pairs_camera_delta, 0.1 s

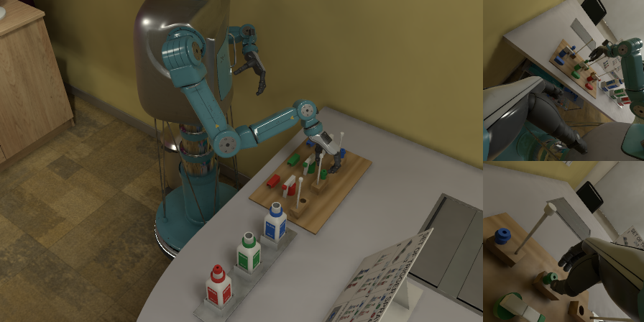R 290 15 1692, -4 76 65, 80 41 -44, 31, tips 15 24 124, 21 70 125, 4 70 125. L 26 -308 1914, -46 76 -47, -78 -60 -20, 96, tips 15 12 123, 21 -106 124, 4 -106 125. Base. Camera 1281, -1 -72 -69

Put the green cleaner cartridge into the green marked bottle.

R: position x=-1 y=+4 z=+4 grip=+1 thumb thumb_x=+0 thumb_y=+0 thumb_z=+0 index index_x=+0 index_y=+0 index_z=+0 middle middle_x=+0 middle_y=+0 middle_z=+0 | L: position x=+0 y=+0 z=+0 | base forward=+0 left=+0 turn_left=+0.0
